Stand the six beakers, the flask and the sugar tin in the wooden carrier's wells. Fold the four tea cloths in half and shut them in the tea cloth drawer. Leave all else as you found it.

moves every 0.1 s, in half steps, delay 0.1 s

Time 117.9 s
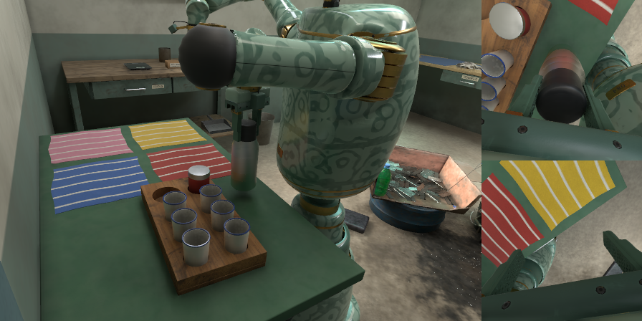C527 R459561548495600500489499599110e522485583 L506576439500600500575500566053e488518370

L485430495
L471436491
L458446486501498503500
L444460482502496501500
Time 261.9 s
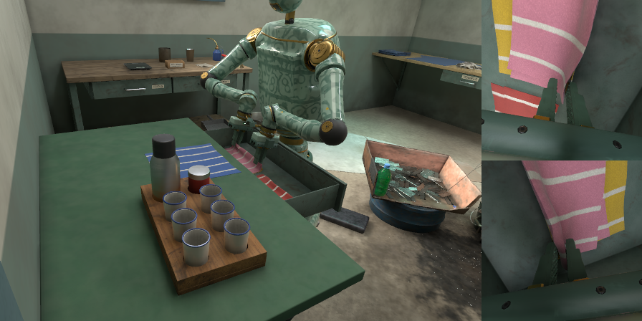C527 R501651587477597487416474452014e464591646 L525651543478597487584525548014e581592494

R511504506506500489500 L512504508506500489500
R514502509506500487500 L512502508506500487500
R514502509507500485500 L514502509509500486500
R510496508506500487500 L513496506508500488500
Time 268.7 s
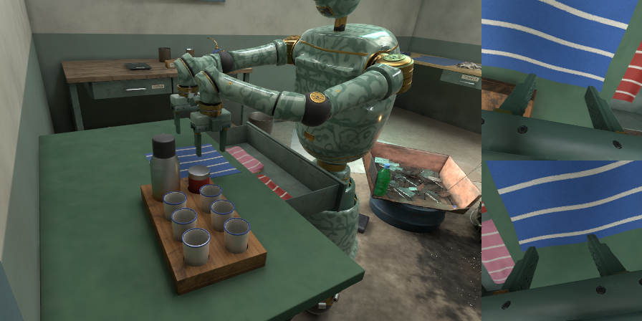C527 R458605510500600500413500451069e484556577 L481605468501600500587499549068e551560452

R465546485499502502500 L462546481
R472548489 L471548486
R479546493 L482544492
R490540497 L490540497
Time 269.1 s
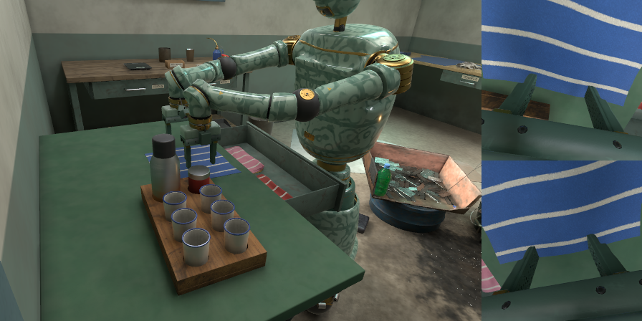C527 R451614507500600500412500452069e487559570 L474614465501600501588499548068e546560461

R497534497 L496534499
R500524500 L498524499
R502514501 L500514500
L500506500
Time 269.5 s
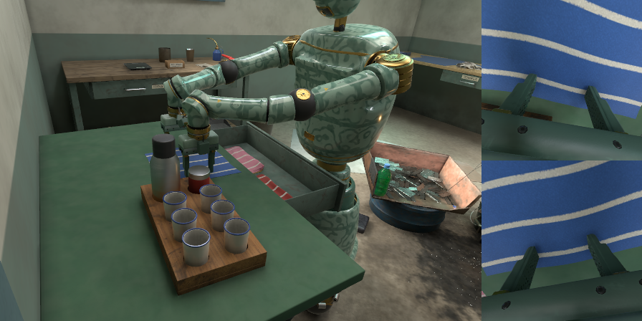C527 R450622507500600500412500452069e489562567 L473622464500600500588500548068e545562466

hold
R500498500
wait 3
R502502501 L502500501
R502504501 L502504501
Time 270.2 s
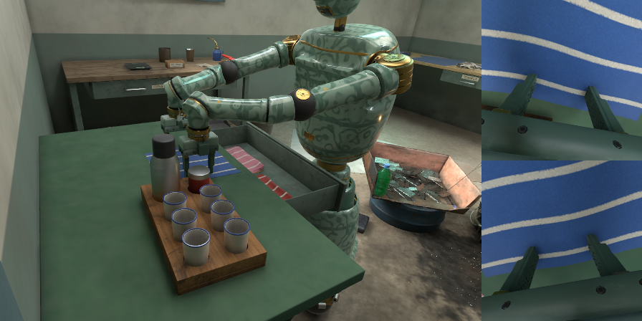C527 R450622507500600500412500452069e489563567 L473622464500600500588500548068e545562466

R502506501 L502506501
R500506500 L502508501
R500506500
R500508500 L502506501
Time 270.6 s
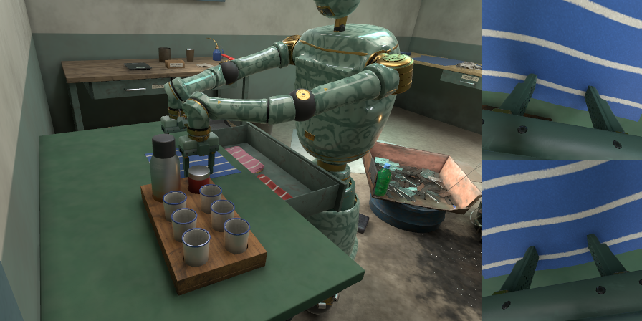C527 R450623507500600500412500452069e489563567 L473623464500600500588500548068e545562466

hold
R500506500
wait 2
R500506500498500499495 L502506501501500498496
hold
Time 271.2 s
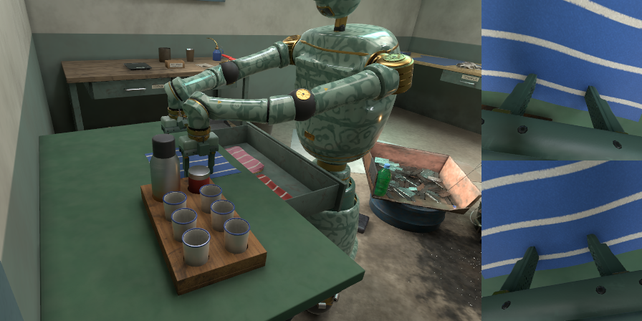C527 R450623507499600500412500452069e489563567 L473623464500600500588501548068e545562466

hold
hold
R500504500500500500494 L502506501500500500494
hold
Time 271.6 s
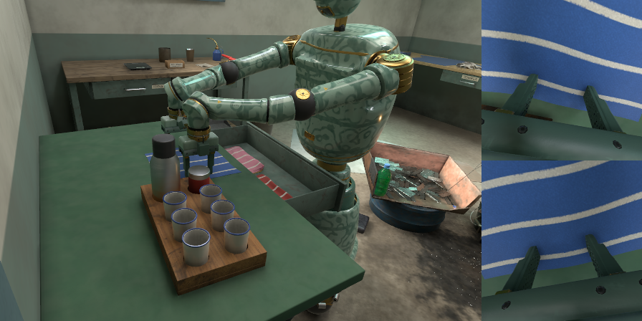C527 R450623507500600500412500452065e489563567 L473623464500600499588500548065e545562466

R500506500
hold
L502506501501500498497
L502506501501500498496
